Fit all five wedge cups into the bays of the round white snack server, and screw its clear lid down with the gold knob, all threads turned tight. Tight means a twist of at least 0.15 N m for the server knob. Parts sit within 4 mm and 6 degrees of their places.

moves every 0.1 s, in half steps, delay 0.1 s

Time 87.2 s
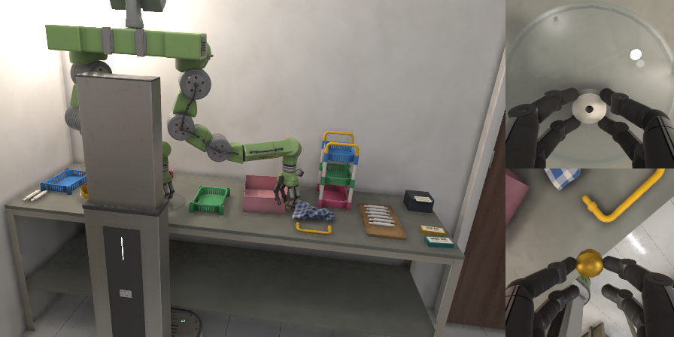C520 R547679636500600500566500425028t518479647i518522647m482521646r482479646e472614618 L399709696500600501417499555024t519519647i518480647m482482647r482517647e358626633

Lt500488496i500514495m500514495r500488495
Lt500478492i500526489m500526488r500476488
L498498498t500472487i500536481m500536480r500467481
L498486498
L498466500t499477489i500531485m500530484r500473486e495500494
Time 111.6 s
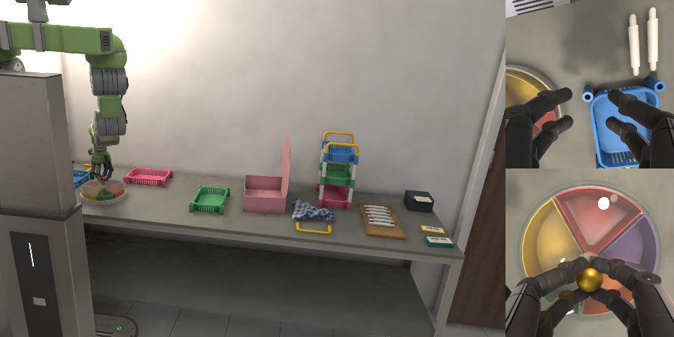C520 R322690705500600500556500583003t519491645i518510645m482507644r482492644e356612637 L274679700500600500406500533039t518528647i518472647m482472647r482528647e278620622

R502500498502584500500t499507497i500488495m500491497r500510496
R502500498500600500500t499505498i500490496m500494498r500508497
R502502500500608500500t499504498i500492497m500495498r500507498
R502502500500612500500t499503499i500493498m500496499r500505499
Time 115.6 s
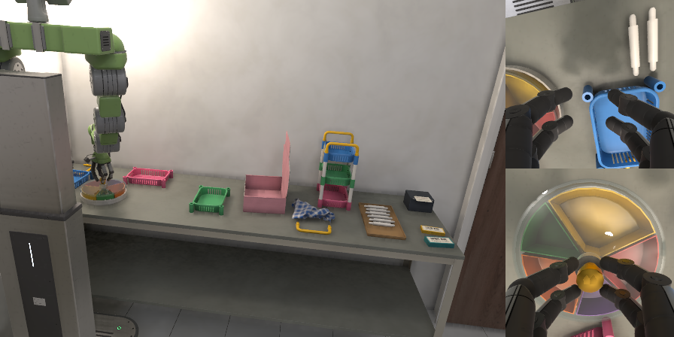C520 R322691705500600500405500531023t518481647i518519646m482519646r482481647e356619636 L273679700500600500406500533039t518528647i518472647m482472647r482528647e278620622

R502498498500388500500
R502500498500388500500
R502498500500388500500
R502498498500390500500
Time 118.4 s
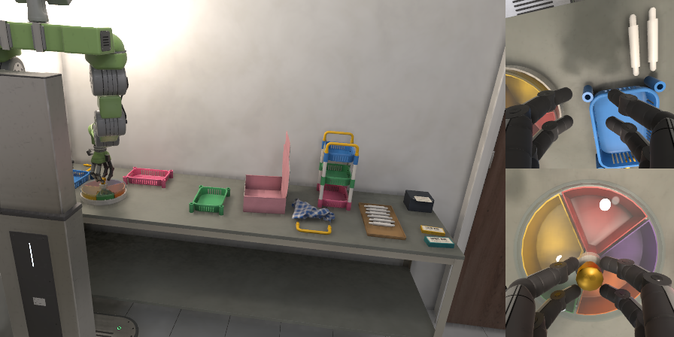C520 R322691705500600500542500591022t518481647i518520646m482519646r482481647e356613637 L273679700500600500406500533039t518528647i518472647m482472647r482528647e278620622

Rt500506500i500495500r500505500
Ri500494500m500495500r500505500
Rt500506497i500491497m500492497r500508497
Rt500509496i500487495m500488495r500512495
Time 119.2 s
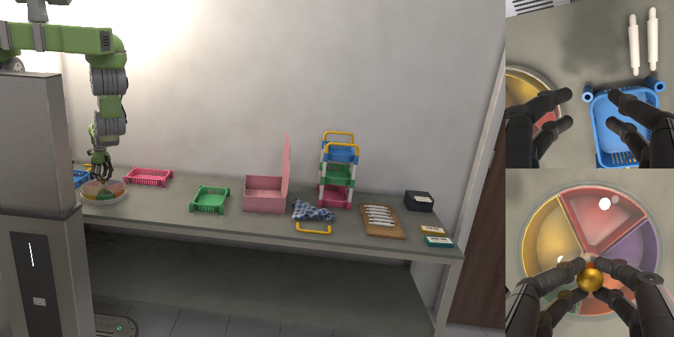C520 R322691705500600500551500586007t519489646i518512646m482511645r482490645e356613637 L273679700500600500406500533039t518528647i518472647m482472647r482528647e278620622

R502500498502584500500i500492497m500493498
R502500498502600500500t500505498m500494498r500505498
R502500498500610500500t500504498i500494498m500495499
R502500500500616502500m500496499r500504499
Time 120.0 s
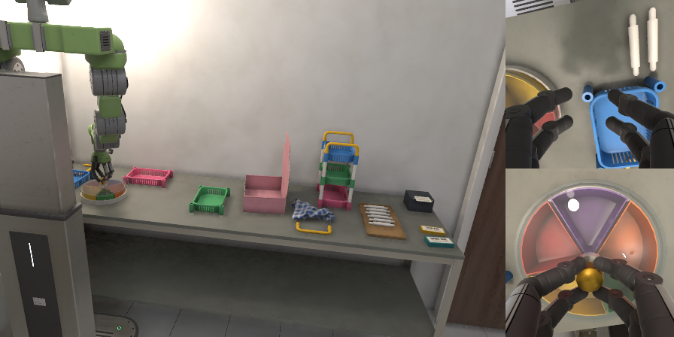C520 R322691705500600500588500452007t519489646i518512646m482510645r482490645e356616637 L273679700500600500406500533039t518528647i518472647m482472647r482528647e278620623

R502500498500616500500t500503499
R502500498500616500500t500504499i500496498m500497499r500503499
R502502498500616500500
R502502498500616500500i500497499m500498499r500502499
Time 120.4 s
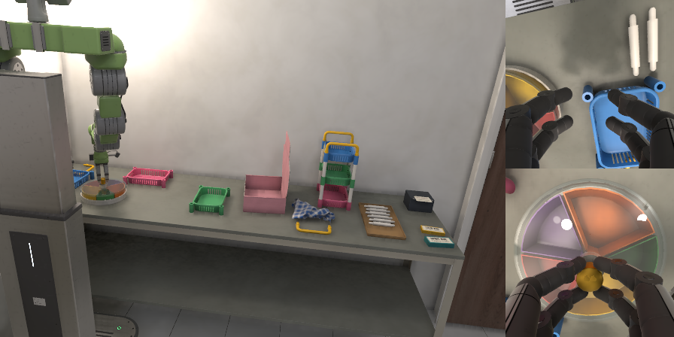C520 R322691705500600500519500402007t519489646i518512646m482511646r482490646e356617637 L273679700500600500406500533039t518528647i518472647m482472647r482528647e278620623

R502500498500616500500t499501500m500499500r500501500
R502500496500618500500i500498500
R502502496500616500500m500500501r500499500
R502502498500616500500i500499499
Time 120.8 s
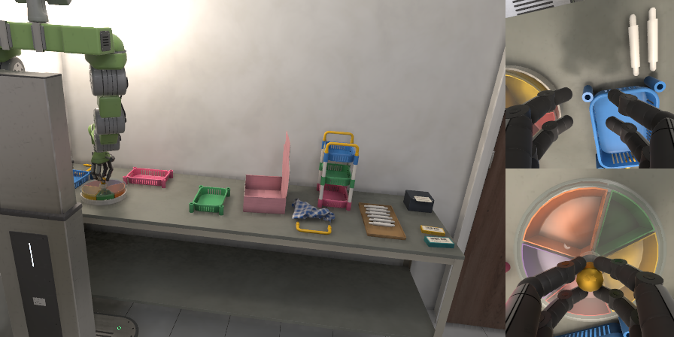C520 R322691705500600500437500423008t519489647i518512646m482511646r482490646e356618636 L273679700500600500406500533039t518528647i518472647m482472647r482528647e278620623

R502502496500616500500
R502502496500616500500i500499500m500501500
R502502498500616500500
R502502498500618500500i500499500
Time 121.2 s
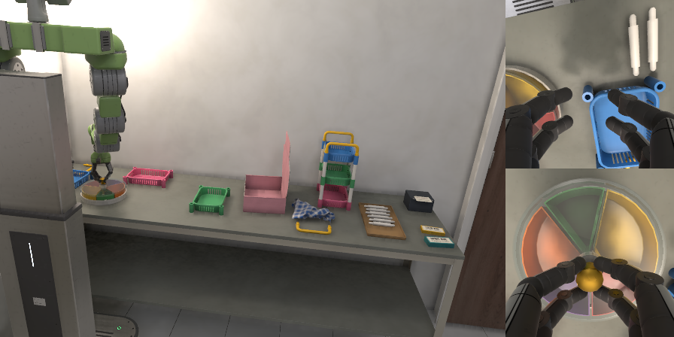C520 R322691705500600500400500499008t519489647i518513646m482511646r482490646e356619636 L273679700500600500406500533039t518528647i518472647m482472647r482528647e278620623

R502502496500616502500r500499501
R502502496500616502500
R502502498500614500500
R500502498500602500500
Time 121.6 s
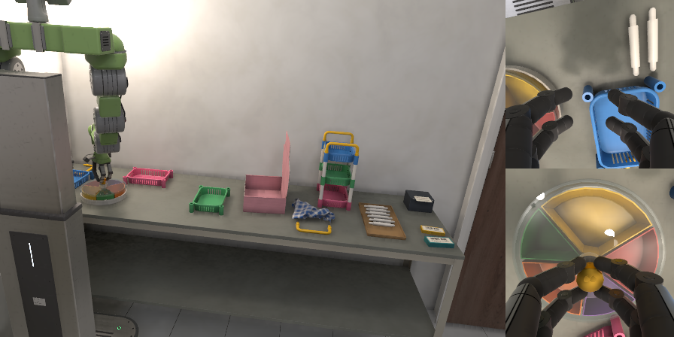C520 R322691705500600500435500576008t519489647i518513646m482512646r482490646e356620636 L274679700500600500406500533039t518528647i518472647m482472647r482528647e278620623

R500502498500582500500
R502502498500558502500
R502502498500536502500
R502502498500518500500
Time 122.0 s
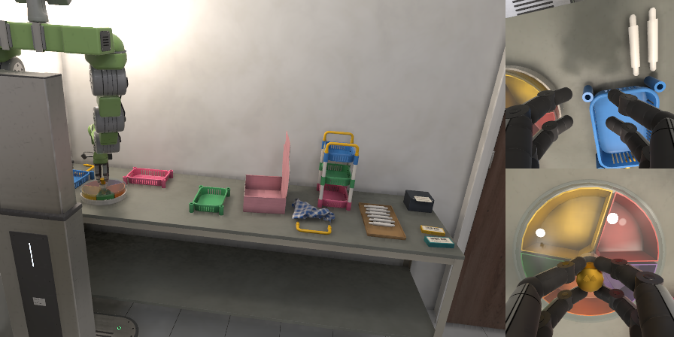C520 R322691705500600500484500599008t519489647i518513646m482512646r482490646e357620636 L274679700500600500406500533039t518528647i518472647m482472647r482528647e278620623

hold
hold
R500502498500492500500
R500502498500480500500t500499500i500501500m500502500r500497501
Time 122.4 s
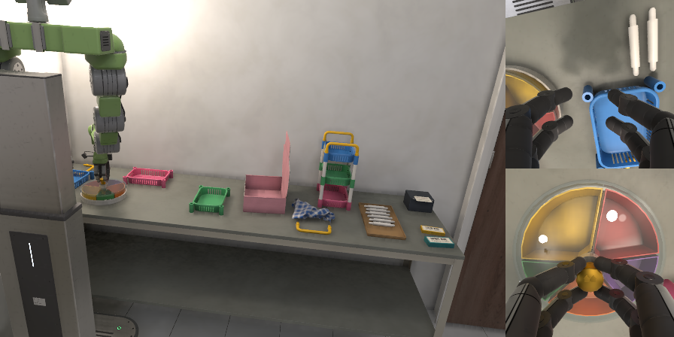C520 R322691705500600500489500599008t519489647i518513646m482512646r482490646e356620636 L273679700500600500406500533039t518528647i518472647m482472647r482528647e278620623

R502502498500462500500t500495500i500504500m500505501r500494501
R502502498500444500500t500492500i500506500m500507501r500492501
R502500498500422500500m500506500r500493500
R500496498500404500500
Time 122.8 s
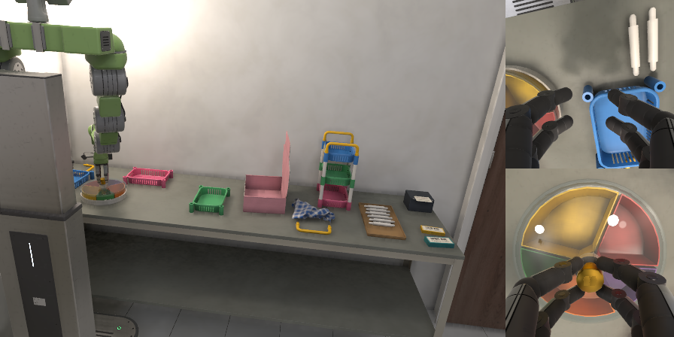C520 R322692705500600500457500590018t519483647i518517646m482517647r482483647e356620636 L273679700500600500406500533039t518528647i518472647m482472647r482528647e278620623

R500496498500394500500
R502496498500388502500
R502498498500386500500
R502498498500386500500
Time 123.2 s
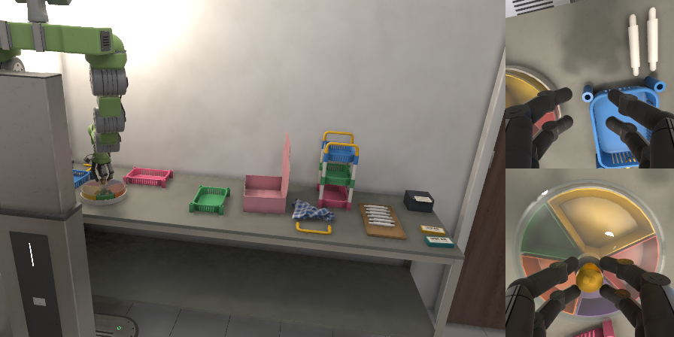C520 R322691705500600500405500531022t519481647i518519646m482519646r482481646e356619636 L273679700500600500406500533039t518528647i518472647m482472647r482528647e278620622

R502498498500384500500
R502498498500384500500
R502498498500384500500
R500498498502384500500
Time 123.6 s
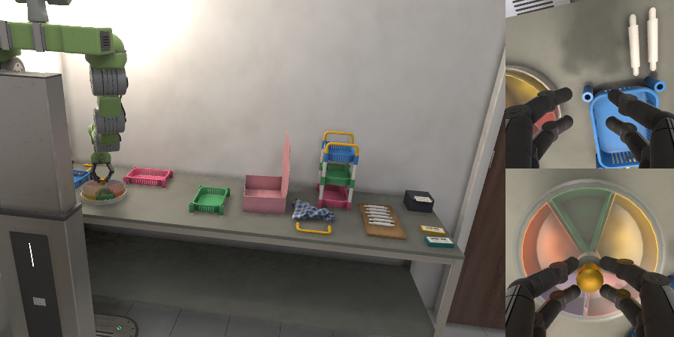C520 R322691705500600500415500448022t519481647i518519646m482519646r482481646e356618636 L273679700500600500406500533039t518528647i518472647m482472647r482528647e278620622

R502498498502386500500
R502498498500386500500
R502496498500384500500
R502496498500384500500
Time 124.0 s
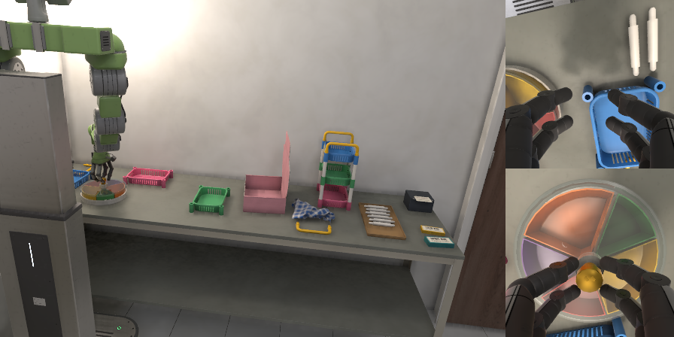C520 R322691705500600500485500401022t519481647i518519646m482519646r482481646e356618636 L273679700500600500406500533039t518528647i518472647m482472647r482528647e278620622

R502498498500386500500
R500498498500386500500
R502498498500386500500
R502498498500388500500
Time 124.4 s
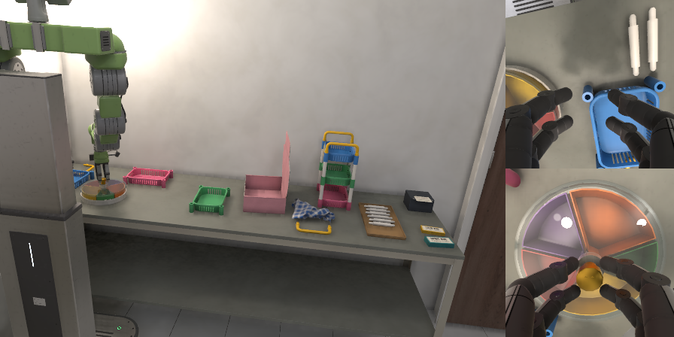C520 R322691705500600500565500424022t519481647i518519646m482519646r482481646e356616637 L273679700500600500406500533039t518528647i518472647m482472647r482528647e278620622

R502498498500398500500
R500498498502416500500
R502498498502442500500
R502498498500464500500
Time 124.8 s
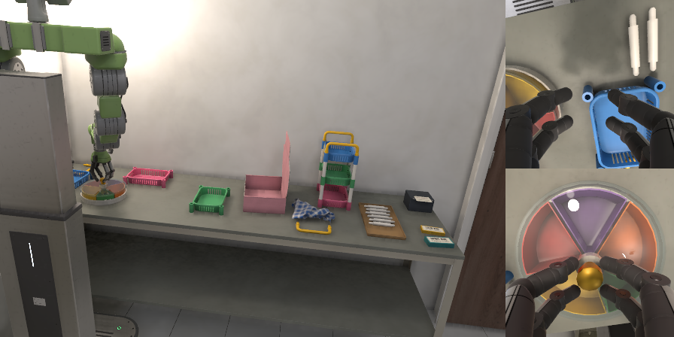C520 R322691705500600500599500484022t519481647i518519646m482519646r482481646e356616636 L273679700500600500406500533039t518528647i518472647m482472647r482528647e278620622

R502498498500482500500
hold
hold
hold
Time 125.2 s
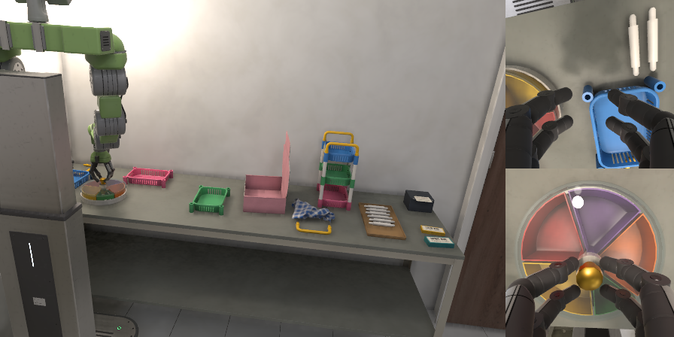C520 R322690705500600500600500496022t519481647i518519646m482519646r482481646e356615636 L273679700500600500406500533039t518528647i518472647m482472647r482528647e278620622

Rt500505500i500495500m500496500r500504500
hold
Rt500505500i500495500m500496500r500504500
Rt500505500i500495500m500496500r500505500
Rt500504500i500495500m500496500
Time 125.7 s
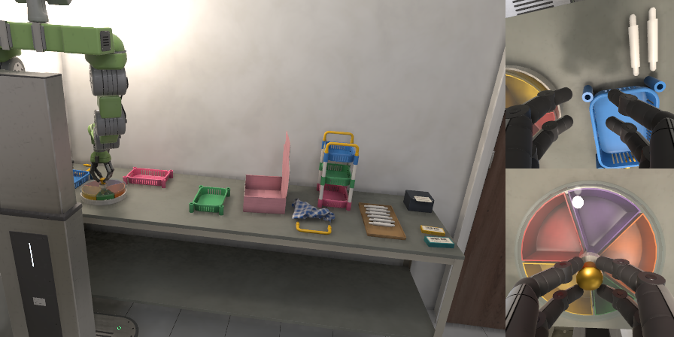C520 R322690705500600500600500496011t519487647i518514647m482515646r482485646e356615636 L273679700500600500406500533039t518528647i518472647m482472647r482528647e278620622

Rt500501500m500496500r500505500
Rt500506498i500493497m500494498r500506498
Rt500514493i500482491m500483492r500517492
R502500498500504500500t500518491i500476487m500478489r500522488
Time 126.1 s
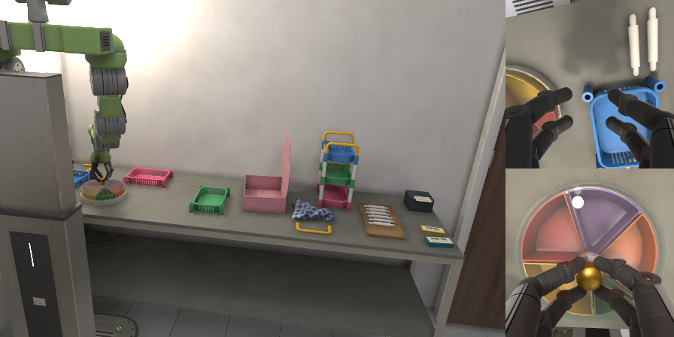C520 R322691705500600500600500496003t519491646i518510646m482510645r482490646e356615636 L273679700500600500406500533039t518528647i518472647m482472647r482528647e278620622

R502500498500508500500t499513494i500481491m500483492r500518491
R500498498500522502500t499509496i500484493m500487494r500515493
R500500498500540502500t499509496i500485493
R502500498500560500500i500486494m500488495r500513494
